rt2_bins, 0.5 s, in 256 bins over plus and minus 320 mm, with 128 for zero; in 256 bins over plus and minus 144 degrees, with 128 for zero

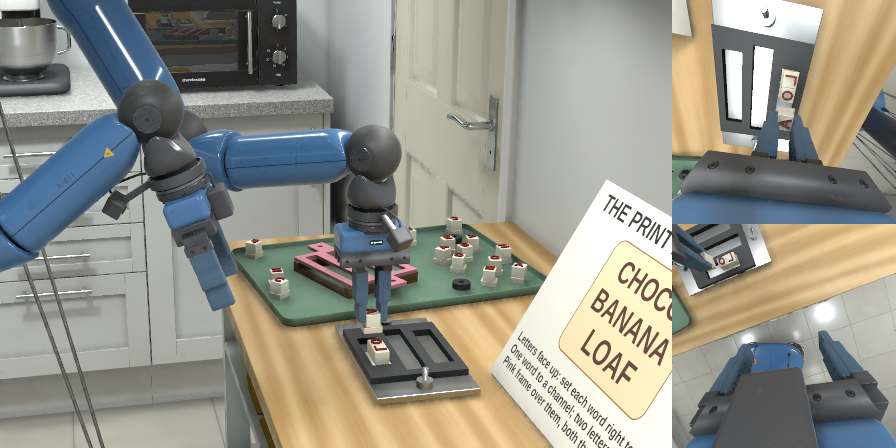R 404 -159 176, 34 6 -94, 17 -99 0, 94. L 570 23 73, 0 0 -100, -95 -32 0, 19. Base. Camera 689 -1404 661, -11 95 -31, 99 12 0

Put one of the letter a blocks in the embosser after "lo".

0 128 128 128 128 128 128 0 128 127 127 128 128 129 255 128 128 128
